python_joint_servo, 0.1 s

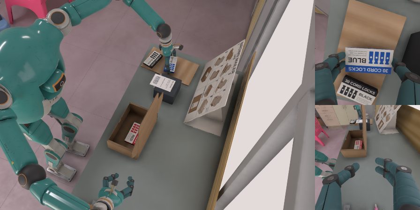R joints 75 52 -12 44 104 -104 9, 609 -286 183, 1 83 -56, 100 -2 0, 36, tips 0 -28 146, 12 26 146, -12 26 146. L joints 93 85 -90 87 -88 59 -57, 559 454 48, 23 6 -97, 16 -99 -2, 105, tips 0 64 146, 12 -58 147, -12 -58 147. Torso joints 442. Base. Camera 813 -632 1358, -14 52 -84, 93 36 6
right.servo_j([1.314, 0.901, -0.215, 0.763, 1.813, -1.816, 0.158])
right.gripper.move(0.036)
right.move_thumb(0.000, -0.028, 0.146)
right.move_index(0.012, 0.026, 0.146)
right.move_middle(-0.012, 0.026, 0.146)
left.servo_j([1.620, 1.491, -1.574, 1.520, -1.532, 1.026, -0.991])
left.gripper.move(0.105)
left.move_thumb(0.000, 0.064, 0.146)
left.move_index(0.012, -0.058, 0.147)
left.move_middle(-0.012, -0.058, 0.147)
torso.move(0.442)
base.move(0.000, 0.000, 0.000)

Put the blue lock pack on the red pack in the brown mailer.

right.servo_j([1.314, 0.900, -0.215, 0.760, 1.813, -1.816, 0.157])
right.move_thumb(0.000, -0.027, 0.146)
right.move_index(0.012, 0.026, 0.147)
left.servo_j([1.693, 1.534, -1.528, 1.551, -1.504, 1.142, -0.999])
left.gripper.move(0.090)
left.move_thumb(0.000, 0.052, 0.148)
left.move_index(0.012, -0.049, 0.148)
left.move_middle(-0.012, -0.047, 0.148)
